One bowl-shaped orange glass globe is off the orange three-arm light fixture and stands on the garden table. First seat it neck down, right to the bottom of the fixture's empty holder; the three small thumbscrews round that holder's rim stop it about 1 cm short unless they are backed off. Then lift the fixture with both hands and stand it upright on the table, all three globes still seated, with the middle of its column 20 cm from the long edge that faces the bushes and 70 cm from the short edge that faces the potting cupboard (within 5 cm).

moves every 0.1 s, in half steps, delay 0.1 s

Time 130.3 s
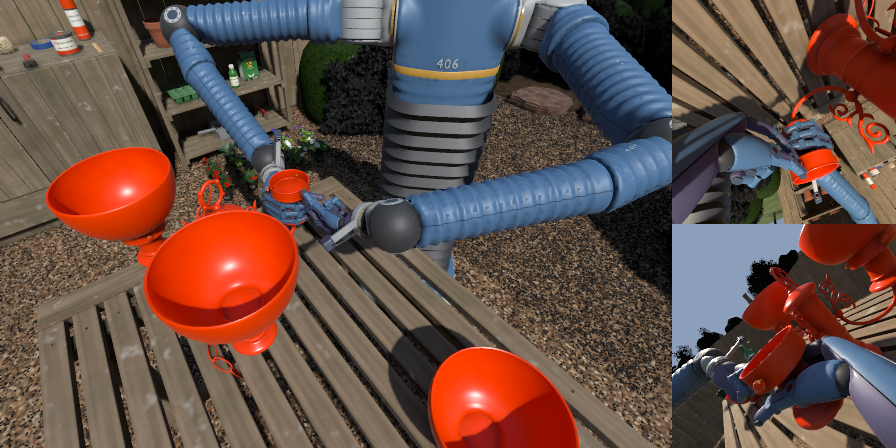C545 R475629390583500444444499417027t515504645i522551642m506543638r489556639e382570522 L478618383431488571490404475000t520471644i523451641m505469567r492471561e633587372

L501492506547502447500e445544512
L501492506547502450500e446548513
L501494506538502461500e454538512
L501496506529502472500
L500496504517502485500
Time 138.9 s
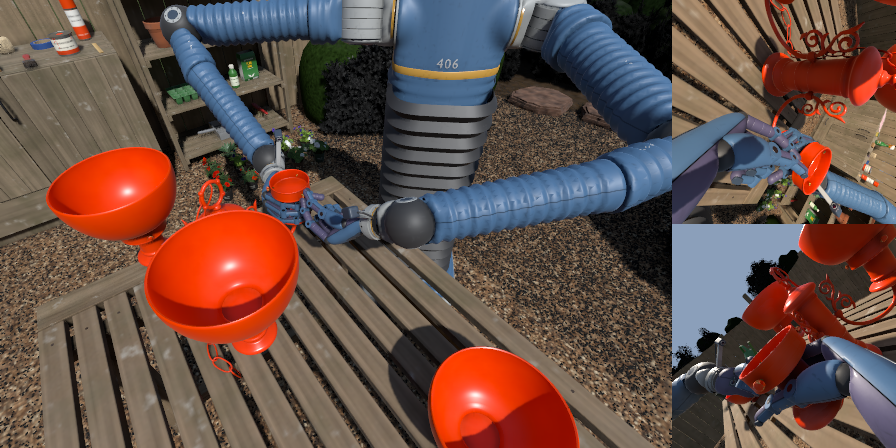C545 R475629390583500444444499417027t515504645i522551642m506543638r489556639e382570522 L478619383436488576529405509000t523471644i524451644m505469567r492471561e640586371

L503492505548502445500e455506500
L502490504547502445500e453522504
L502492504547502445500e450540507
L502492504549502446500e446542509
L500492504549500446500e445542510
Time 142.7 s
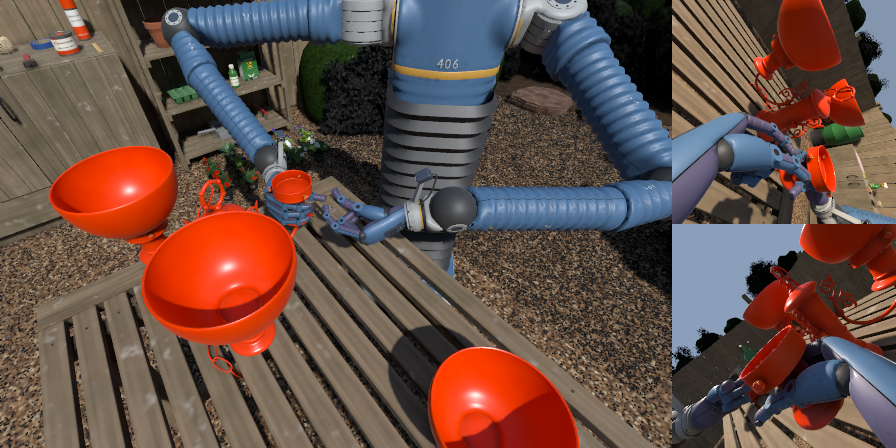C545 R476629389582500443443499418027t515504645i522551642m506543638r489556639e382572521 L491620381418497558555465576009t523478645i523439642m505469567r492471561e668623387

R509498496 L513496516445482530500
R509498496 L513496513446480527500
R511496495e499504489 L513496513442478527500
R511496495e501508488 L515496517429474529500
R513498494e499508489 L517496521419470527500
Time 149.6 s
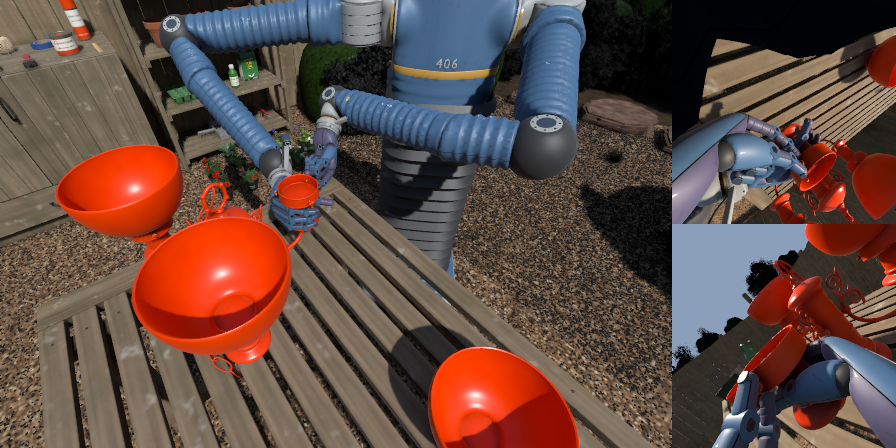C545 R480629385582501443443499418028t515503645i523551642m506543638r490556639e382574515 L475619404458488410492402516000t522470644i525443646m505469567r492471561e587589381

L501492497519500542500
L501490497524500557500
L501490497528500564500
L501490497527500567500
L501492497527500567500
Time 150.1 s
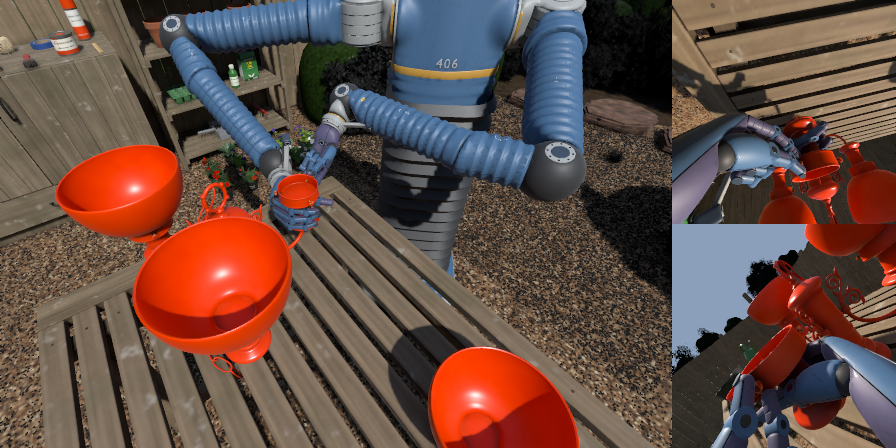C545 R480629385582501443443499418028t515504645i523551642m506543638r490556639e382574515 L476618403464490407539408495000t520469644i526445646m505469567r492471561e598607381

L498490496527500567500
L500490496527502567500
L501490497528502569500
L503488496528502569500
L502486499527500567500
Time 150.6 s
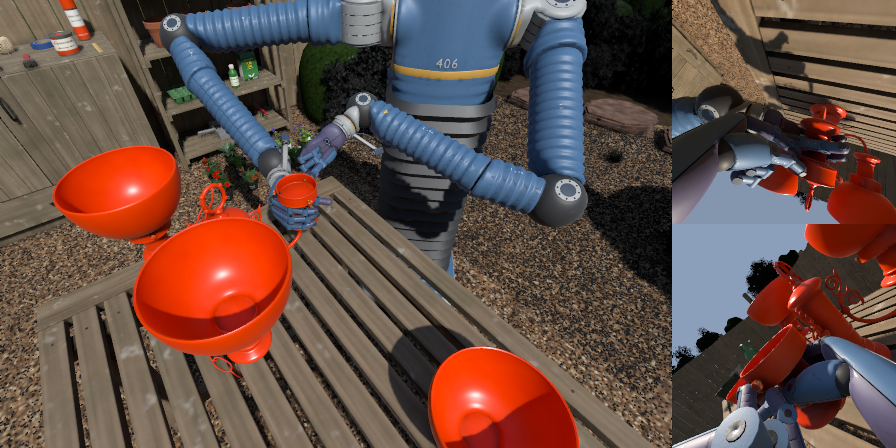C545 R479629385582501443443499418028t516504645i523552643m506543638r490556639e382574516 L476617402470496405583449476000t523466644i526446645m505469567r492471561e613631388

L502486499525500568500t500509501
L503484501526500570500t500516501
L505484502526502570500t500513501
Rt499517502i497484493r500493497 L507484501525502568500t500501500e526602583
L508482503523500569500t500495500e516600595
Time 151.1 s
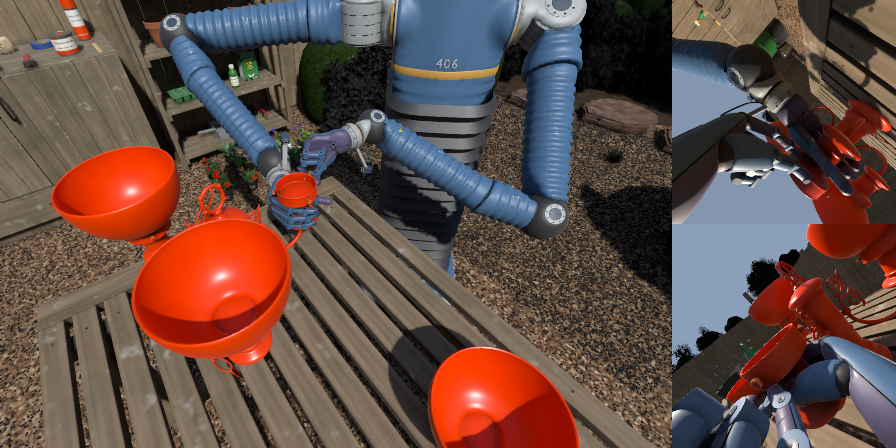C545 R479628384583502444444499417027t517505645i523552643m506543638r490556639e382574516 L477618402471503404596504471004t523478645i526449644m505469567r492471561e621653402

L508482503524500571500t500494500e505600609
L507482505526500570500e496598623
L509484504526500570500e488592633
Rr499496498 L508494498527498567500e480584640
L507502496527498567500t500495500e474572640
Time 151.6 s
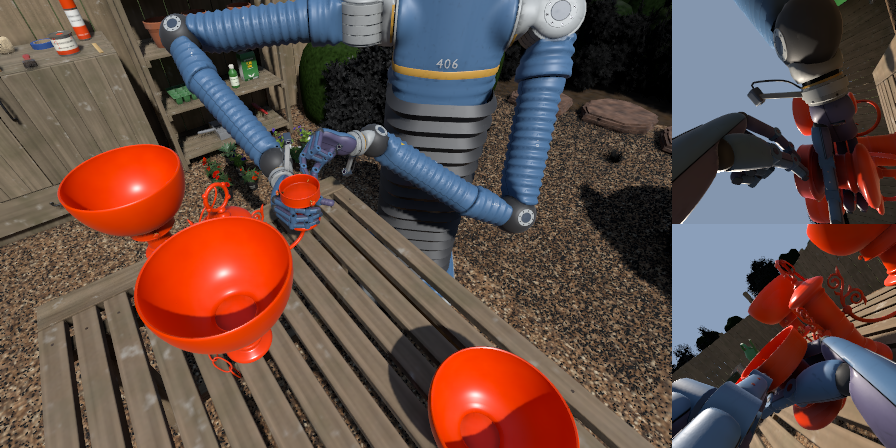C545 R481629385583501444444499417023t515508646i523550641m506543638r490552637e382574515 L478616402468509406575563480000t523474645i524453643m505469567r492471561e623678430

R498500501 L506506495527498567500t500492499e472550610
Rt502514500r500499500 L506504495526498565500t500490499e477524561
L507504496528498564500t500490499i499505498e481504512
L505504497529500566500e479492488
L504502496529500566500t499495500e473488482
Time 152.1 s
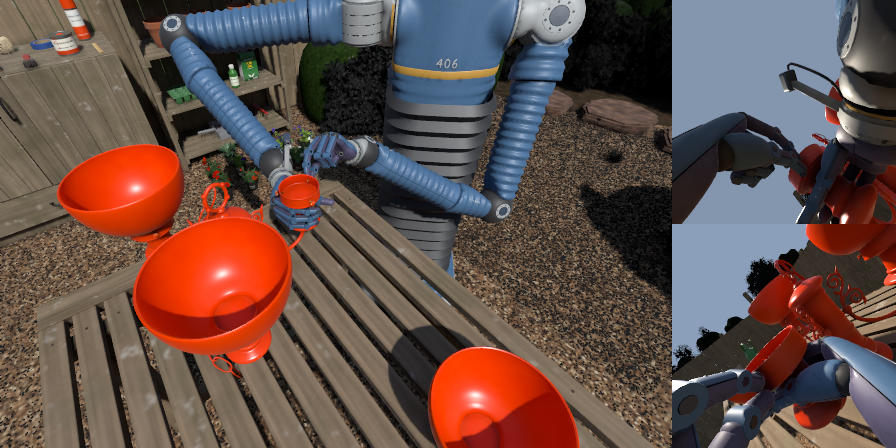C545 R481629385583501444444499417026t516505645i524551641m506543638r490553637e382574515 L479617402461512409521598504000t523468644i524451643m505469567r492471561e616688451

L505504497529498566500e468482471
L505504497530498565500e466474454
L504504498530498565500e462466445
Rt502516502r499499500 L503504496530498565500t501505500e458462447
L501506497530498564500t502507500e453462452
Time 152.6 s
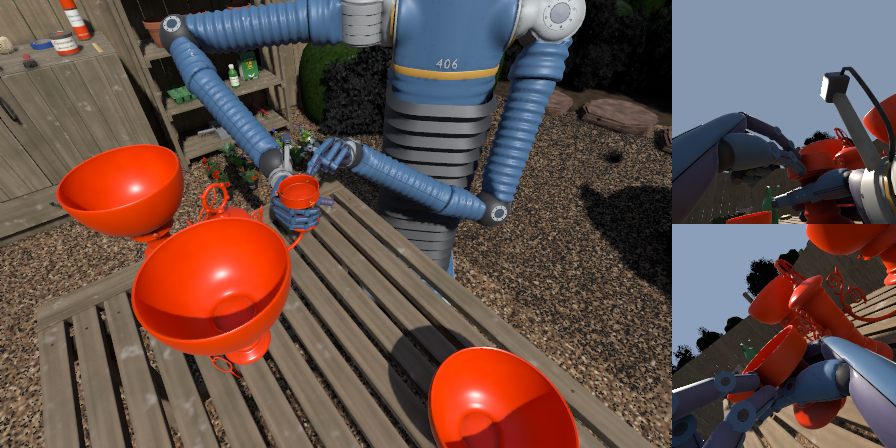C545 R481629384583501444444499417026t516506645i524551641m506543638r490554637e382574515 L478618402454510412463588530000t522468644i525450644m505469567r492471561e609681440

L502506499530498564500t503509500e453462456
Rt503514501i496484493r500497499 L500508500532498564500t501504500e451462460
L500508500532498564500t499500500e451464469
L498508501531498563500t498497500e452476488
L498506501531500563500e455490509
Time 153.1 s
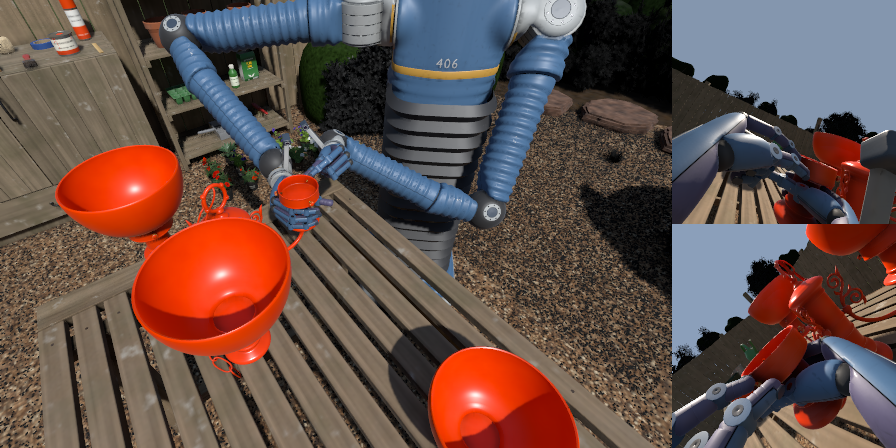C545 R480629384583501444444499417023t517508646i523550641m506543638r490554637e382574515 L478619402450504414423543547000t523473644i525450644m505469567r492471561e598672431

L496506502532500564500e457498521
L495504503532500564500e458502528
L495502503531500563500t500499500e462504530
L496502502526500552500t500498500e471500519
L497502504519500538500t500496500e478500518
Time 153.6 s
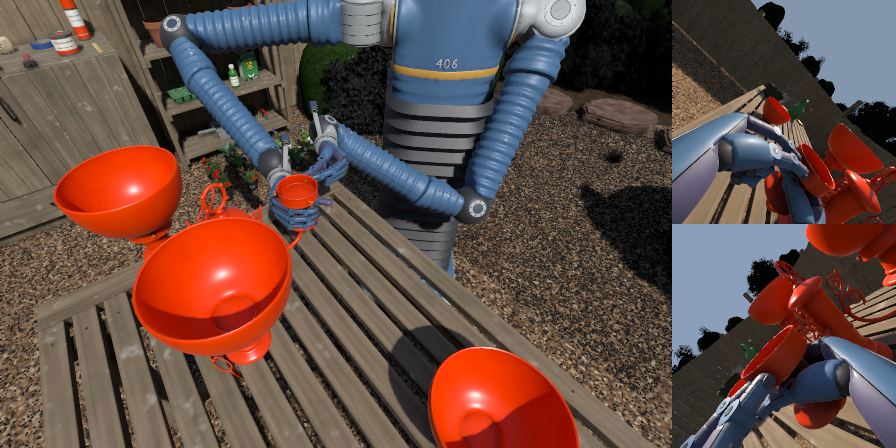C545 R480629385583501444444499417023t517508646i523550641m506543638r490553637e382574515 L477620402449497414415484551000t523473644i525451643m505469567r492471561e589672436

L499500503513500521500i498507497
Lt500495499
Lt500494499i498508497
Li497509497
hold
Lt499508501i500491500
Lt499516500i499491500
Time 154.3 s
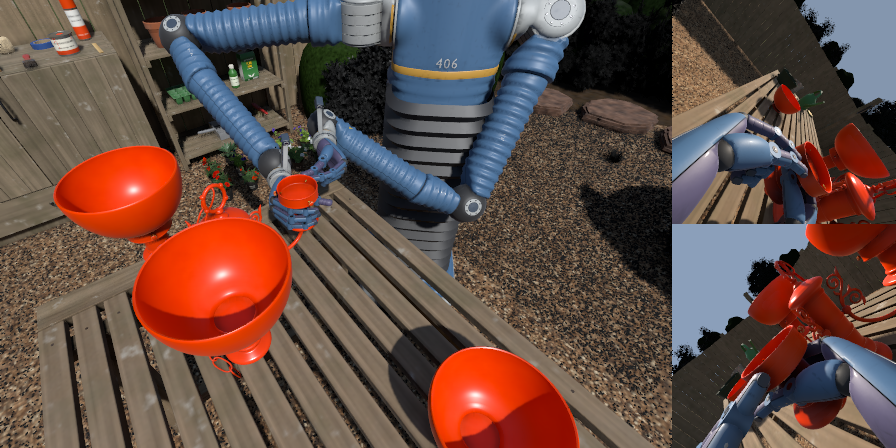C545 R480629385583501444444499417023t517508646i523550641m506543638r490553637e382574515 L477620402449497414417474550000t523471644i524450644m505469567r492471561e588673438

Lt499522500i499491500
L501498502500500500500t500508500i500491499
Lt501497500i502491499
Lt501490500i503493500
Li501500500
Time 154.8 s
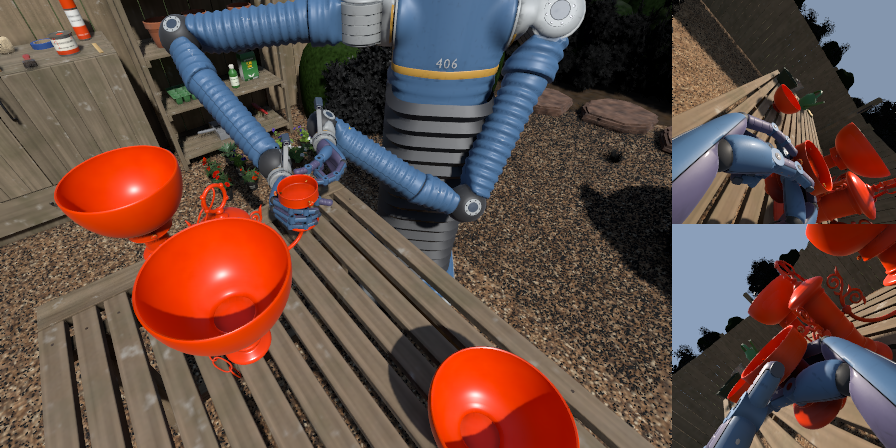C545 R480629385583501444444499417023t517508646i523550641m506543638r490553637e382574515 L477620402449497414417474550017t522484645i525436643m505469567r492471561e588673438

Lt500496500i498504500
Lt500498500
hold
hold
L504496498491500482500
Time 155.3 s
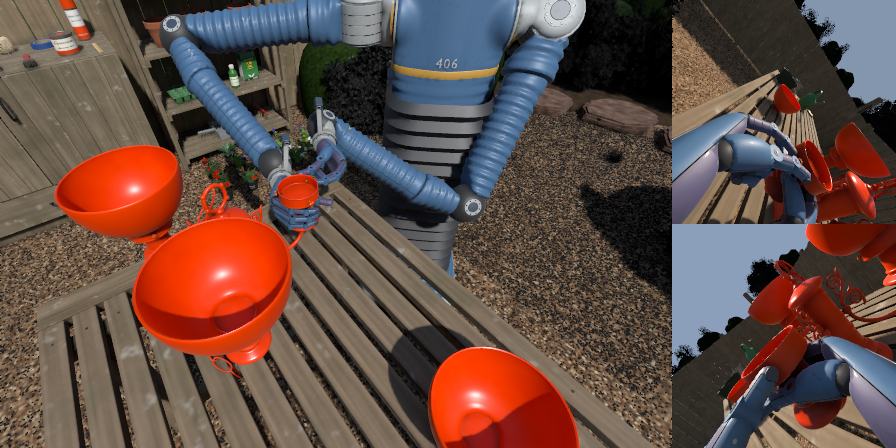C545 R480629385583501444444499417023t517508646i523550641m506543638r490553637e382574515 L477620402449497414417474550009t523479645i523439643m505469567r492471561e588673438

L504496496482498460500e512472447
L506494495470498436500
L507492496463500418500e534458420
L508492498461500408500i499501499e542470436
L507492501460500406500e548482453
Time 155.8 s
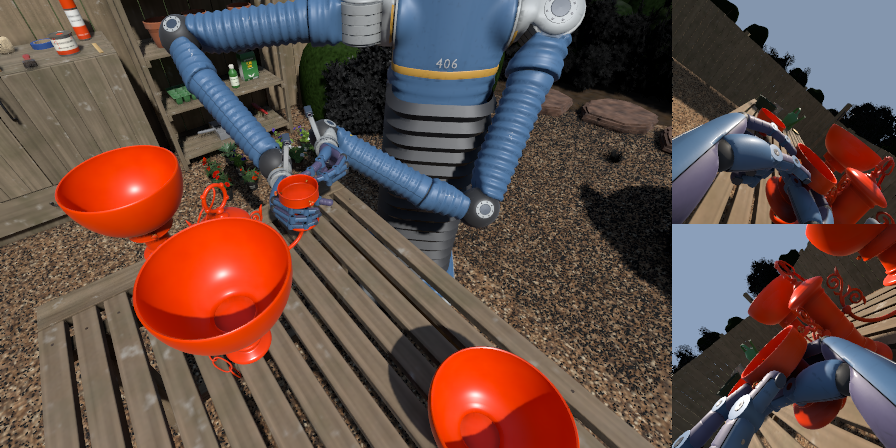C545 R480629385583501444444499417023t517508646i523550641m506543638r490553637e382574515 L478620401450504413417528549009t523478645i523438643m505469567r492471561e596665422

L505490502458502407500i499502499e555486462
L504490503458502407500i500502499e557478453
L504490503458502407500i501501500e554454433
L503488501458502407500i501499501e549430415
L501488502458502407500e545414411
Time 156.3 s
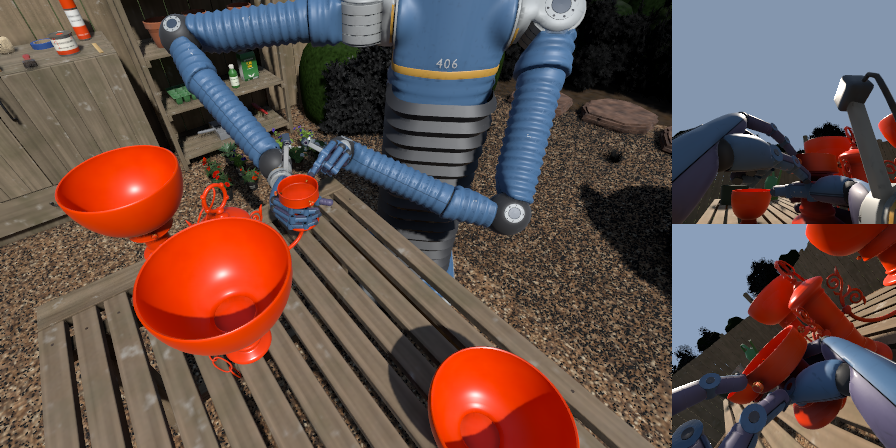C545 R480629385583501444444499417023t517508646i523550641m506543638r490553637e382574515 L479619401457512410473593525008t523478645i523440641m505469567r492471561e610655406

L499490503460502406500e538404414
L499490503461500408500e530396418
L496490502461502408500e522388424
L496492502460502406500e512380429
L497492504460502406500e501370435
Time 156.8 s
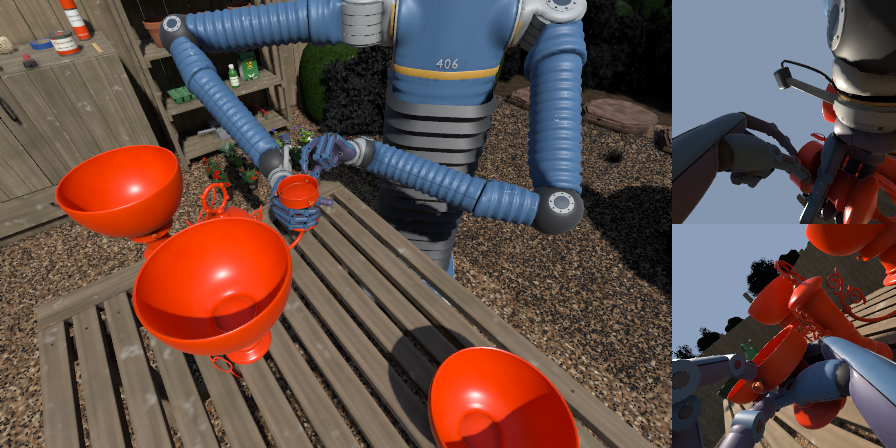C545 R480629385583501444444499417023t517508646i523550641m506543638r490553637e382574515 L478617401466511407546589493009t523478645i523439642m505469567r492471561e617634389

L496494504461500408500e487360442
L495494503461500408500e471350452
L495496503462500407500e459340462
Ri497486495r499499500 L496498504462500405500
L496498504462500405500e433332491
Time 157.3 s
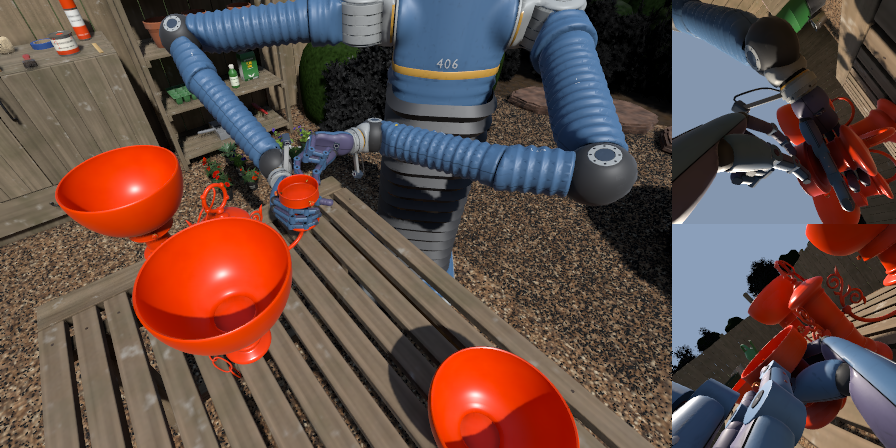C545 R480629385583501444444499417023t517508646i523550641m506543638r490553637e382574515 L477616401472500404595509472009t523478645i523439642m505469567r492471561e610588374

L497502504462498407500e434364502
L499500503462498407500e449448510
L499504503462498407500e462532513
L500504500462498407500e462568514
L500504500461498408500e456582520
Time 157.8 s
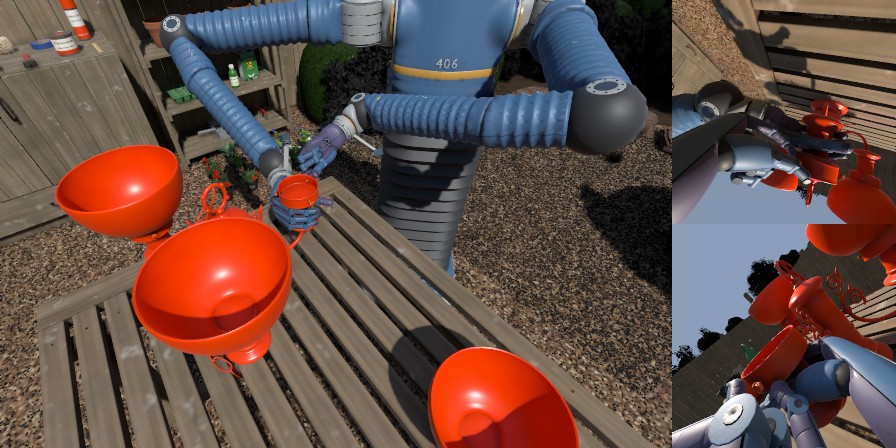C545 R480629385583501444444499417024t517508646i523551641m506543638r490554638e382574515 L476617402468490406567427485009t523478645i523439642m505469567r492471561e598577376

L503504501460500406500e451590527
L502504504462500410500i499500499e449588532
L503504501467498425500e456572529
L503500501475498445500i500500499e465554524
L504500503486498471500i501500501
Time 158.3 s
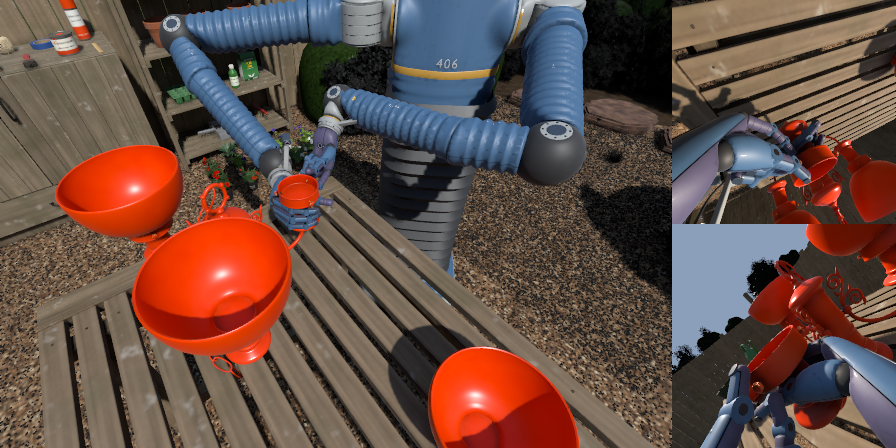C545 R480629385583501444444499417024t517508646i523551641m506543638r490554638e382574515 L475618402460488409502401512009t523478645i522439642m505469567r492471561e589593381

hold
L503496501
hold
L503496501500500500500
hold
Lt500493500i500510500
hold
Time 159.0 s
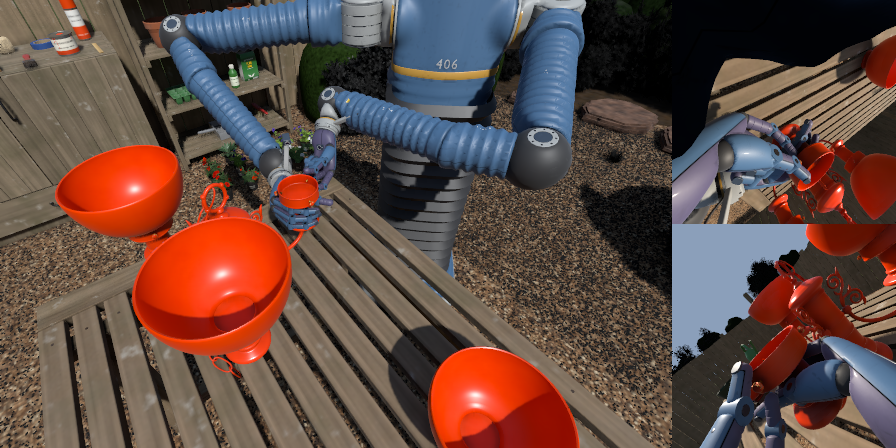C545 R480629385583500444444499417024t517508646i523551641m506543638r490554638e382575515 L475619402459488410489402518009t523478645i523439643m505469567r492471561e587596382

Li500510500
Lt499496500i499511499
Lt499494500i499512498
Ri497484493r500498499 Lt499491499i498512497
Lt500489499
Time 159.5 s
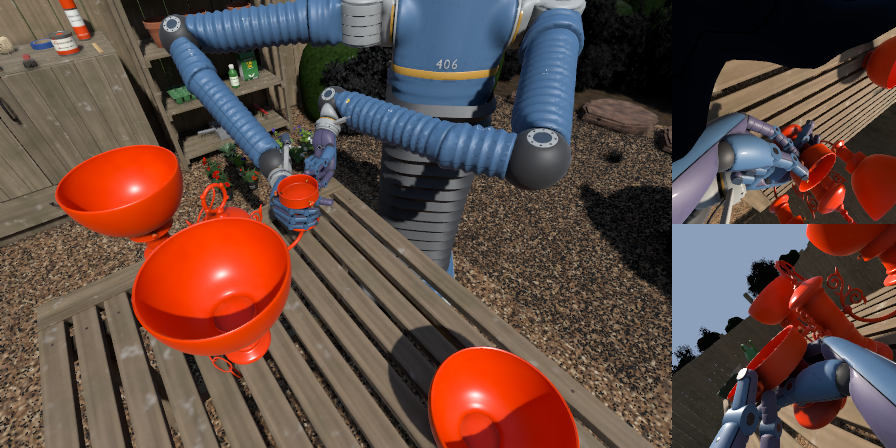C545 R480629384583501444444499417023t518508646i524550641m506543638r490554637e382574515 L475619403459489410489402517000t522472644i525444646m505469567r492471561e587596382

Lt501488499
Li498512496
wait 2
L501494497504500513500e513546507
L501492497512500528500e529584513
L503492496519500547500e540592513
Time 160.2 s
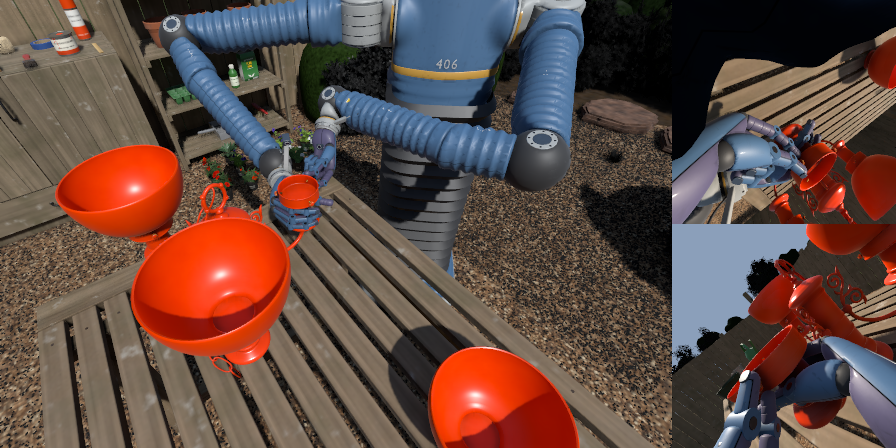C545 R480629384583501444444499417023t518508646i524550641m506543638r490554637e382574515 L475619403459489410492402516000t522470644i527443646m505469567r492471561e588599383

L501490497523500560500e545582513
L500492496526500565500e548572512
L500492496526500565500e549558509
L500490496527500567500e551562513
L500490496527502567500t505503500
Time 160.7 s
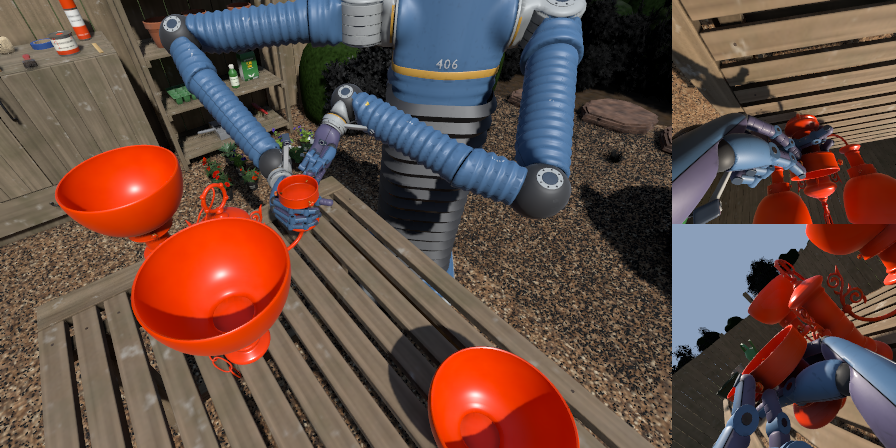C545 R480629384583501444444499417023t518508646i524550641m506543638r490554637e382574516 L476617403466490406545411493000t520470644i527445646m505469567r492471561e602623387

L500490496527502567500t507505500
L500490496526500570500t507507500
L501486497526500570500t502504500
L504486498525502568500t497500500
Rt499513501r499499500 L504484498525502568500t495497500
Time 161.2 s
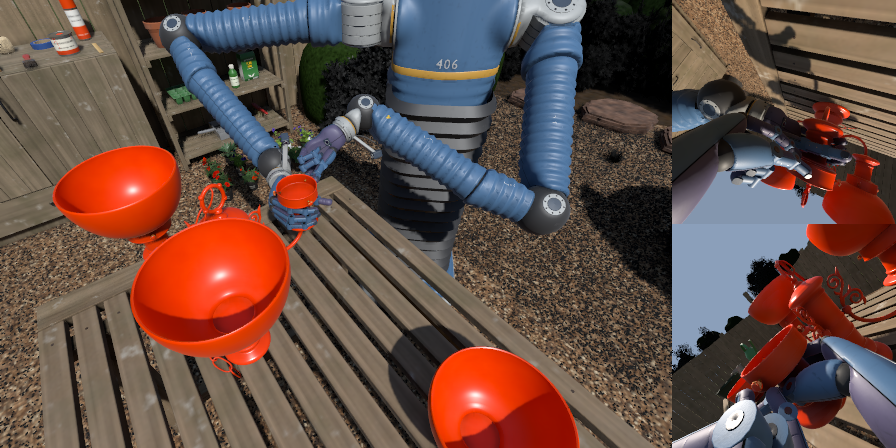C545 R480629384583501444444499417023t519508646i524550641m506543638r490554637e382574516 L476617402471497404586456476001t528475644i527448645m505469567r492471561e615646398

L504484500526500570500e535592574
L504484500524500571500t498498500e527594585
L504484500523500569500
Rt497512500i496486495r500497499 L507486501523500569500
L507484501525500568500
